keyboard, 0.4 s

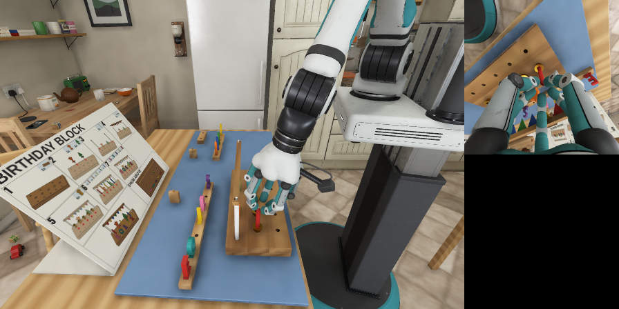R 61 345 371, -26 96 1, -96 -26 4, 21, tips 0 -18 147, 18 -6 146, 11 15 147, -11 15 147, -18 -6 147. Base. Camera 473, -1 51 86, 100 2 0

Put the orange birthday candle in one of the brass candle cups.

> a17 r51 w58 e1 l1 index 0 0 1
